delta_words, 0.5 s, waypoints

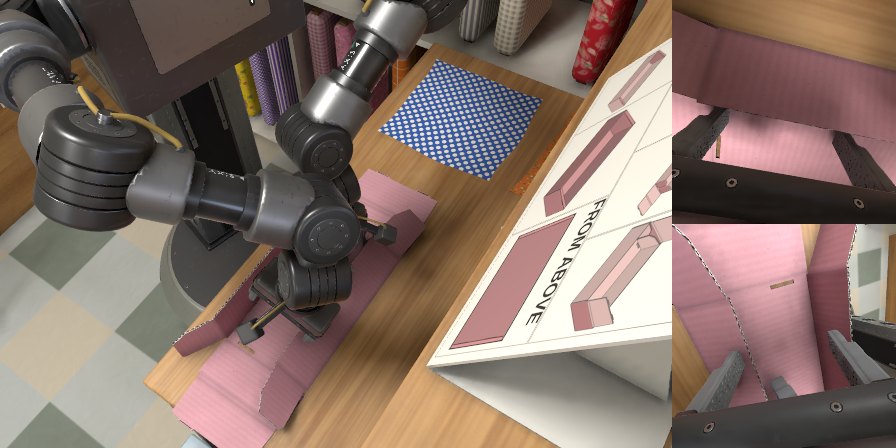R -142 825 404, -33 92 22, -76 -39 52, 89. L -63 873 509, 1 100 -1, -57 0 -82, 110. Base. Camera 887, -6 83 56, 100 8 0

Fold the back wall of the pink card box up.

R right 7 up 8 near 6 tipaway 1 tipleft 2 open 1 L left 1 down 12 tipaway 0 open 1 B500500500
